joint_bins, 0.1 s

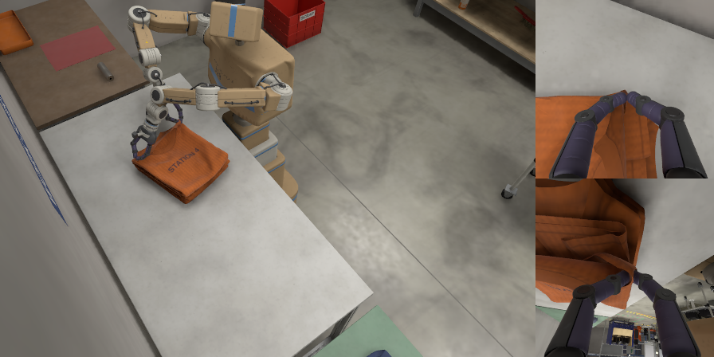R joints 111 24 -108 109 -44 19 -15, 350 -33 126, -9 49 -87, -95 -29 -6, 0, tips 0 -1 144, 0 10 149. L joints 109 -13 -120 58 -62 -4 -85, 588 44 126, 58 4 -81, 29 -94 16, 0, tips 0 11 146, 0 -4 146. Torso joints 443. Base. Camera 851 1245 1558, -37 -45 -82, -80 60 3

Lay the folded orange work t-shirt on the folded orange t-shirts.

128 128 128 128 128 128 128 0 128 128 128 128 128 128 128 129 128 129 128 128 128 0 128 128 128 128 128 128 128 129 124 128
